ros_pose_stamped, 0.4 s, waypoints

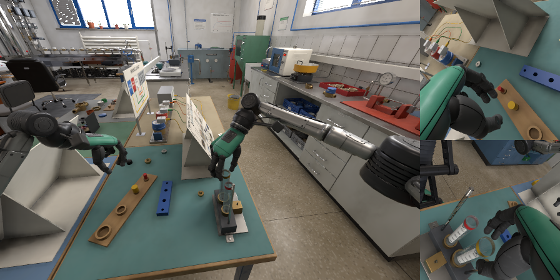R 477 -117 179, -4 2 -100, -51 86 4, 41, tips 15 19 124, 24 75 125, 6 74 125, -10 40 65, -21 38 58. L 534 229 194, 0 0 -100, -84 55 0, 26, tips 15 -26 125, 24 -67 125, 6 -67 125, -10 -40 66, -21 -39 59. Base. Head -8 29. Camera 120 -13 539, 83 -12 -54, -14 -99 1
right_pose: {position: {x: 0.4774, y: -0.1170, z: 0.1794}, orientation: {x: 0.262, y: -0.965, z: -0.014, w: 0.016}}
right_gripper: {position: 0.0407}
right_thumb: {thumb_x: 0.0145, thumb_y: 0.0190, thumb_z: 0.1243}
right_index: {index_x: 0.0241, index_y: 0.0750, index_z: 0.1251}
right_middle: {middle_x: 0.0057, middle_y: 0.0744, middle_z: 0.1253}
right_ring: {ring_x: -0.0095, ring_y: 0.0401, ring_z: 0.0647}
right_little: {little_x: -0.0209, little_y: 0.0380, little_z: 0.0581}
left_pose: {position: {x: 0.5345, y: 0.2292, z: 0.1939}, orientation: {x: 0.477, y: -0.879, z: 0.000, w: 0.001}}
left_gripper: {position: 0.0257}
left_thumb: {thumb_x: 0.0151, thumb_y: -0.0262, thumb_z: 0.1245}
left_index: {index_x: 0.0236, index_y: -0.0669, index_z: 0.1252}
left_middle: {middle_x: 0.0063, middle_y: -0.0670, middle_z: 0.1253}
left_ring: {ring_x: -0.0096, ring_y: -0.0401, ring_z: 0.0664}
left_little: {little_x: -0.0214, little_y: -0.0390, little_z: 0.0595}
base: {forward: 0.0000, left: 0.0000, turn_left: 0.000}
head: {pan: -0.141, tilt: 0.508}

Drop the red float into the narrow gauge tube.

right_pose: {position: {x: 0.4787, y: -0.1164, z: 0.3405}, orientation: {x: 0.262, y: -0.965, z: -0.016, w: 0.019}}
right_gripper: {position: 0.0409}
right_thumb: {thumb_x: 0.0146, thumb_y: 0.0191, thumb_z: 0.1243}
right_index: {index_x: 0.0241, index_y: 0.0756, index_z: 0.1256}
right_ring: {ring_x: -0.0096, ring_y: 0.0402, ring_z: 0.0647}
right_little: {little_x: -0.0207, little_y: 0.0382, little_z: 0.0588}
left_pose: {position: {x: 0.6469, y: 0.1957, z: 0.0837}, orientation: {x: 0.255, y: -0.967, z: 0.019, w: -0.006}}
left_thumb: {thumb_x: 0.0152, thumb_y: -0.0260, thumb_z: 0.1245}
left_index: {index_x: 0.0237, index_y: -0.0672, index_z: 0.1253}
left_middle: {middle_x: 0.0063, middle_y: -0.0664, middle_z: 0.1254}
left_ring: {ring_x: -0.0096, ring_y: -0.0401, ring_z: 0.0666}
left_little: {little_x: -0.0212, little_y: -0.0390, little_z: 0.0592}
